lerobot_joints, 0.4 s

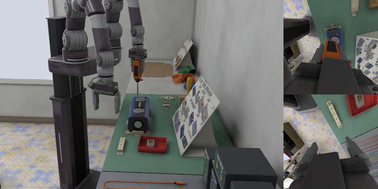R joints 33 15 45 100 0 20 -123, 330 -361 210, 0 0 -100, 100 1 0, 94. L joints -24 7 23 135 -6 15 119, 275 102 272, 0 3 -100, 100 -1 0, 46. Torso joints 850. Base. Camera 941 -1402 697, -37 87 -33, 92 40 1
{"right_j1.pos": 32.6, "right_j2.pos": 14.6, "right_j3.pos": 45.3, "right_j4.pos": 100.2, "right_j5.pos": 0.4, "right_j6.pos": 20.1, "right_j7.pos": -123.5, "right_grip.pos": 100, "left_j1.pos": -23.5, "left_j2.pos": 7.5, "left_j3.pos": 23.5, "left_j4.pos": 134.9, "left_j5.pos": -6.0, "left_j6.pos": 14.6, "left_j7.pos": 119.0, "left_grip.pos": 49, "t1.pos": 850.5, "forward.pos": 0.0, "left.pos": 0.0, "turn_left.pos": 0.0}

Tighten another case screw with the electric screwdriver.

{"right_j1.pos": 32.6, "right_j2.pos": 14.7, "right_j3.pos": 45.3, "right_j4.pos": 100.1, "right_j5.pos": 0.4, "right_j6.pos": 20.1, "right_j7.pos": -123.4, "right_grip.pos": 100, "left_j1.pos": -23.5, "left_j2.pos": 9.3, "left_j3.pos": 25.0, "left_j4.pos": 133.9, "left_j5.pos": -6.9, "left_j6.pos": 12.1, "left_j7.pos": 119.9, "left_grip.pos": 38, "t1.pos": 850.5, "forward.pos": -0.1, "left.pos": 0.0, "turn_left.pos": 0.0}
